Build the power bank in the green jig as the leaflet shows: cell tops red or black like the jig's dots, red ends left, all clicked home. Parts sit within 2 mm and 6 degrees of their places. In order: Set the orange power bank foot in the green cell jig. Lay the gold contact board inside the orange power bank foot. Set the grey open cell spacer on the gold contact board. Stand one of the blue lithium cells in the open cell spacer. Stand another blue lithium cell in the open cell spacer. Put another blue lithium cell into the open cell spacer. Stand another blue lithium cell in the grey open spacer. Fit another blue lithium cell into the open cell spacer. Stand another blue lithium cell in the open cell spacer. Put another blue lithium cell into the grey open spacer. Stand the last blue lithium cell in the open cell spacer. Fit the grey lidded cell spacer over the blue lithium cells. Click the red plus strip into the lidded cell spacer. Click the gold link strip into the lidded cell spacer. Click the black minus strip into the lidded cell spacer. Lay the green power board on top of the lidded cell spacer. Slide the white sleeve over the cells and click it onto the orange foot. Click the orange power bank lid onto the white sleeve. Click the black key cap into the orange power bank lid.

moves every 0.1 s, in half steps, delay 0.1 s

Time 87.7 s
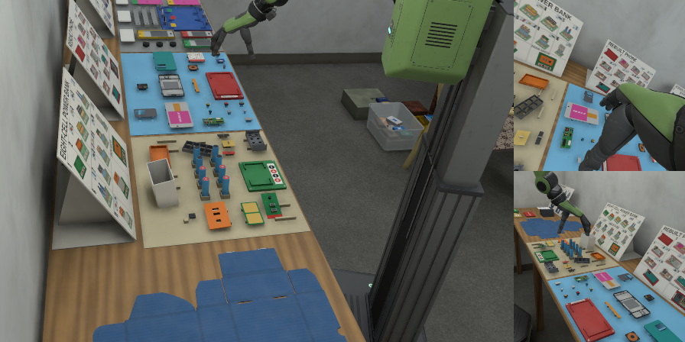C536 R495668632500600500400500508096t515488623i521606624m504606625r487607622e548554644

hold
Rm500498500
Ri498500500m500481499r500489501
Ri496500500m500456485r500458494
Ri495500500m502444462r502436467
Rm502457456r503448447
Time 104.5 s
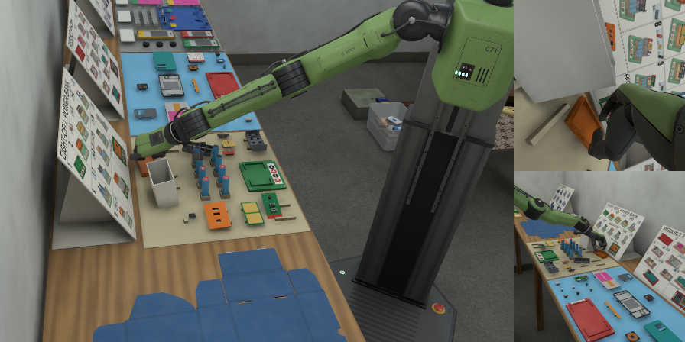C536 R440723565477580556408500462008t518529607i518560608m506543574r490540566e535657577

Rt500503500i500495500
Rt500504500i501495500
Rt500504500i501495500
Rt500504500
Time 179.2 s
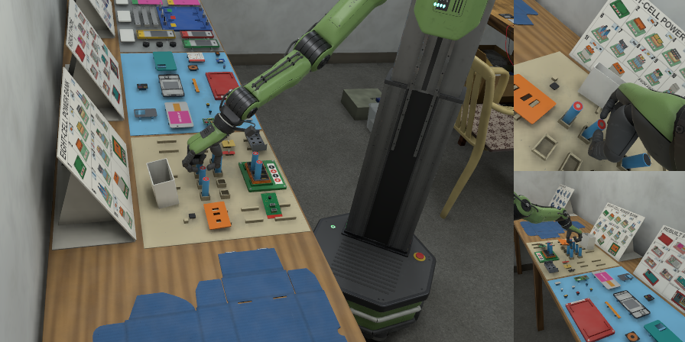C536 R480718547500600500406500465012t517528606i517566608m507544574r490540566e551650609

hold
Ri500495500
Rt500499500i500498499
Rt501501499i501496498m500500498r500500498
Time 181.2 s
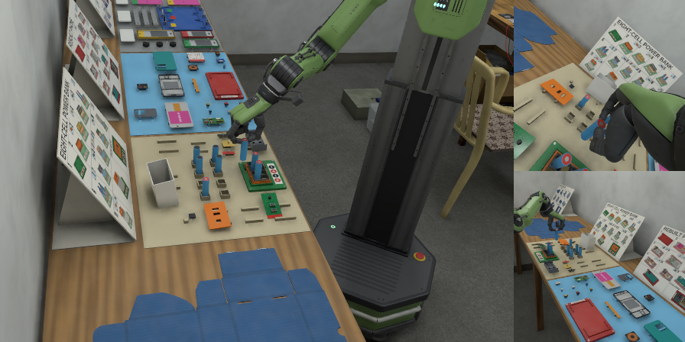C536 R507696553498600501408499461005t518532606i518561608m507545563r490542557e558661630

R528504504
R513502500
R504502499502500499500
hold
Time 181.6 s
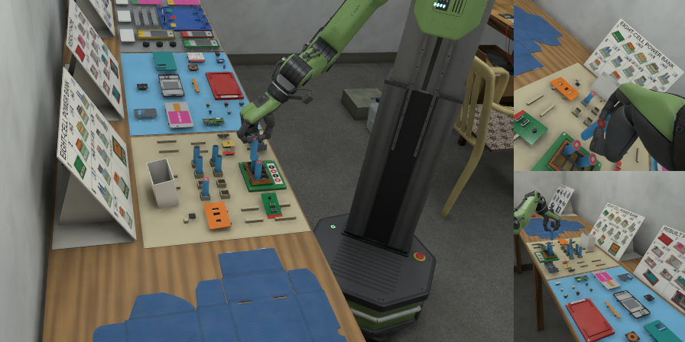C536 R514696554500600500409500460005t518532606i518561608m507545563r490543556e561662633

hold
R521498504497490502500
R543498510496484505500
R544500511497484502500
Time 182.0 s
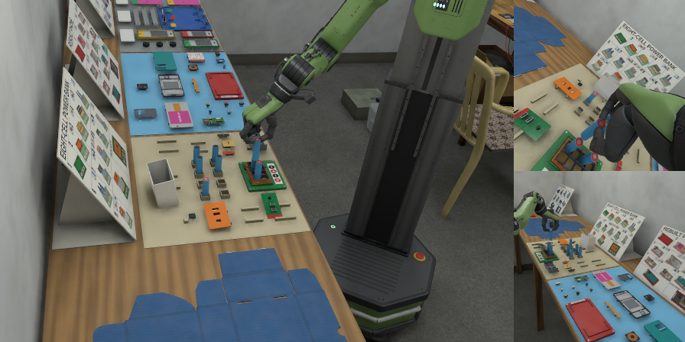C536 R517696555499600499411499455005t518533606i518561608m507545563r490543556e562663635

R536502507498488501500
R522508503500492500500
R513516500502494499500
R504526499502494499500
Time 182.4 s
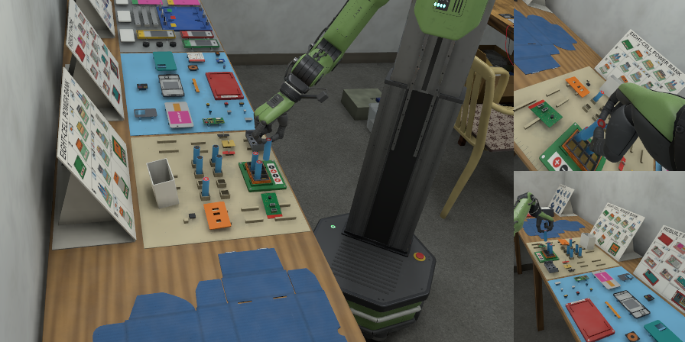C536 R523697556498600498414497448005t518533606i518561608m507545563r490543556e566665640

R503534500500494500500
R503540500499494498500
R500544500500494500500
R499538498500494500500
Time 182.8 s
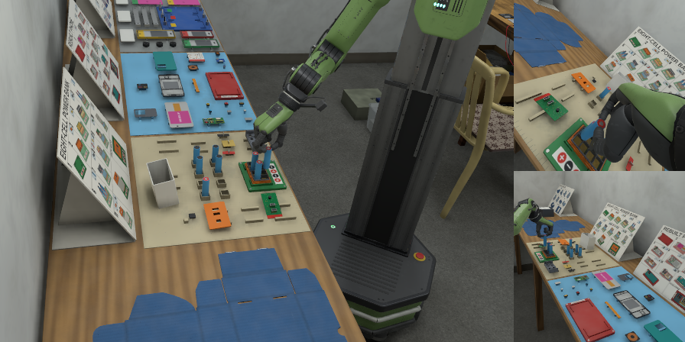C536 R524703556498600499417498445005t518533606i518561608m507545563r490543556e568666641

R500528500500496500500
R500520500498496501500
R500514500
R500510500500498500500
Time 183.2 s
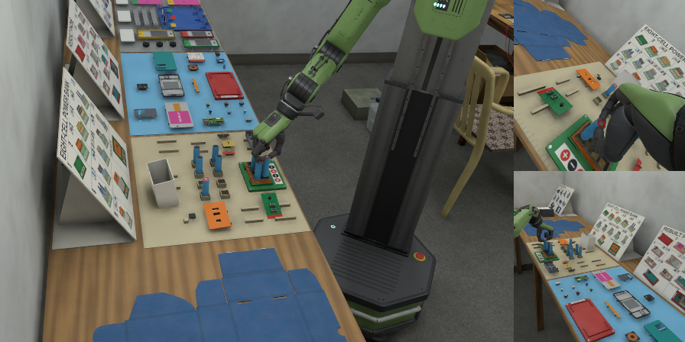C536 R524711556498600498419497442005t518533606i518561608m507545563r490543556e570666642

R500508500
R502506499
hold
hold
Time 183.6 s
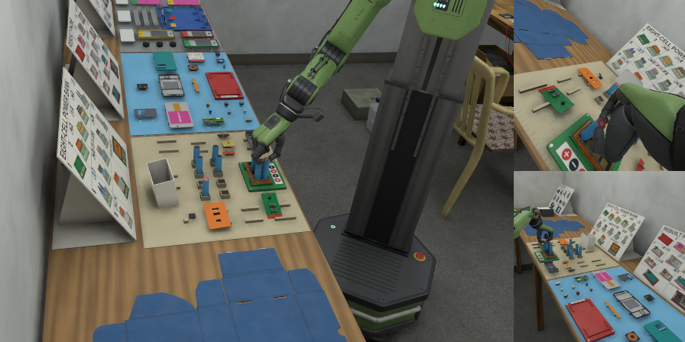C536 R524712556498600498419498441005t518532606i518561608m507545563r490543556e570667641

hold
Rt500503499i501496498
Rt499500500i500499500
Rt500498500i500502500
Rt500497501i499503500
Rt500497501
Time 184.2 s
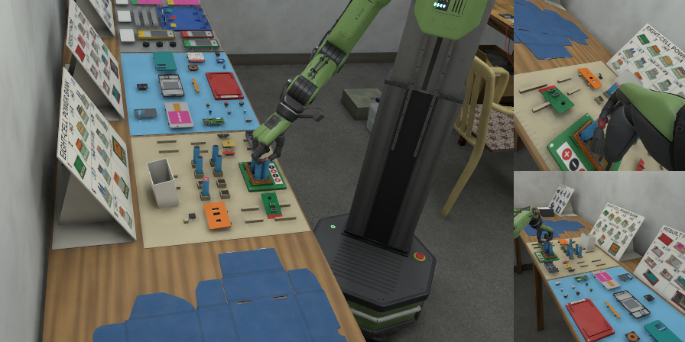C536 R524712556498600498419498441007t517532606i518562608m507545563r490543556e570667641

R500500500t500498500i500502500
hold
Rt500500499i500502500
R500494500
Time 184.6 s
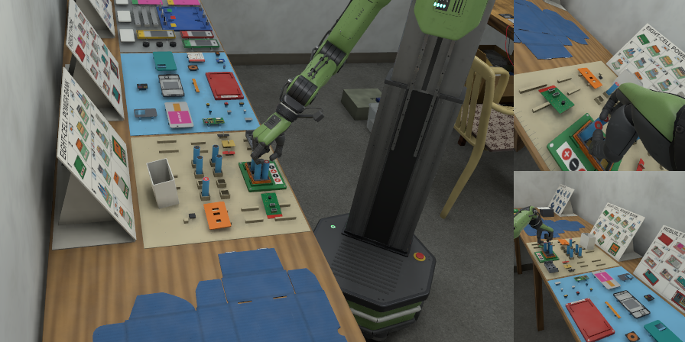C536 R524712556498600498419498441011t517529607i518564608m507545563r490543556e570667641

R500482500500502500500
R491474495500504500500m500499504r500499503
R469474483500506503500m500499507r500498506
R445482469502508503500t500499500m500498507r500498508
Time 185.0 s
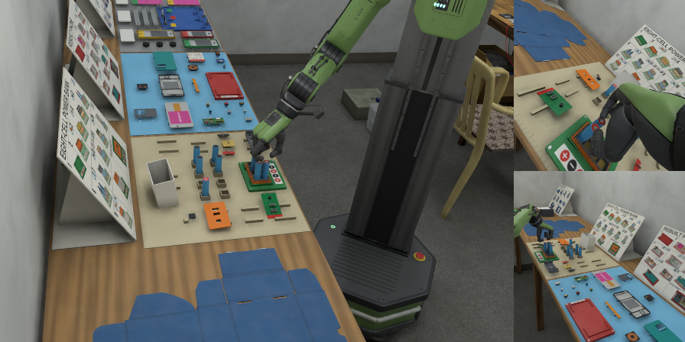C536 R523709556498600498418497442011t517529606i518566608m507544564r490543556e569666641

R426496456504508502500m499500506
R415506452503510500500m499500504r500500504
R412508452504510499500m500501503r500500502
R414508455503510498500
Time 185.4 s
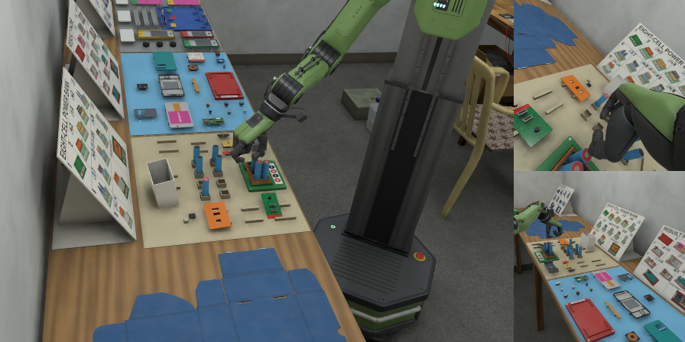C536 R511707549497600500415497447011t517528606i518566608m506543571r490540564e562663628

R421508460500510497500m500500501r500500501
R430508466500508497500m500500501
R441508473499506498500
R454506480497504500500
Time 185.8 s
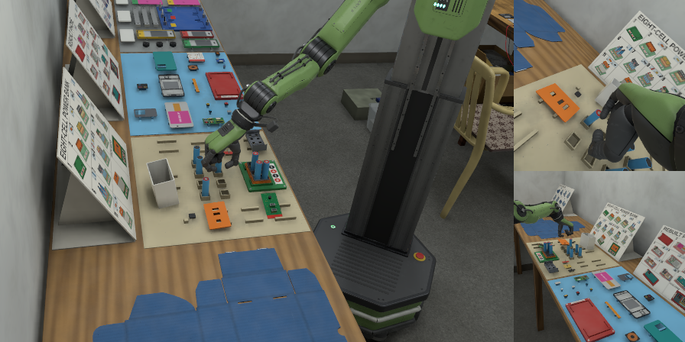C536 R491710538500600503411501454012t518528606i518566608m506543574r490541566e555653609

R467504487496502501500
R479502493
hold
hold
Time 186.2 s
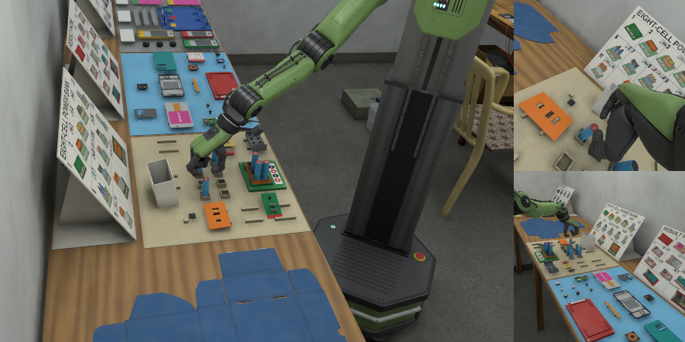C536 R484711535500600500410500456012t518528606i518566608m506544574r490541566e551646601

hold
R500510500
R502520499500498500500
R503524498500496500500
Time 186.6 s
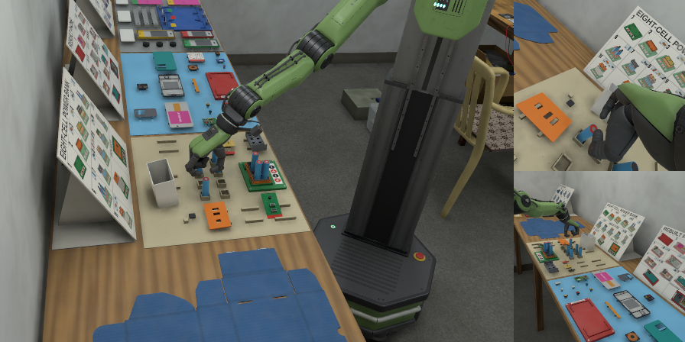C536 R483712535500600500410500456012t518528606i518566608m506544574r490541566e551646601

R502522499500496500500
R500518500
R500512500500498500500
R500506500
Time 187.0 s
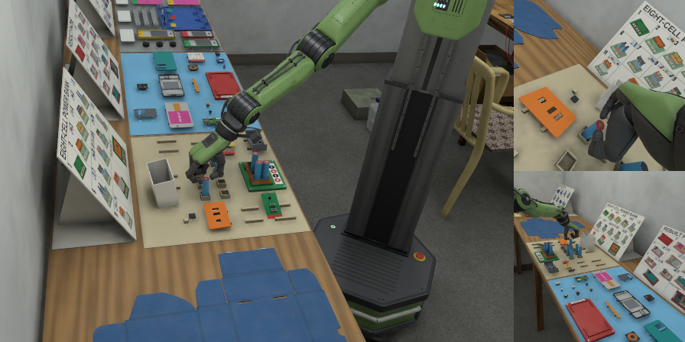C536 R484716534500600500412501453012t518528606i518566608m506544574r490541566e551644598

hold
hold
Rt500504500i500496500
Rt500505500i500495500
Ri500495500
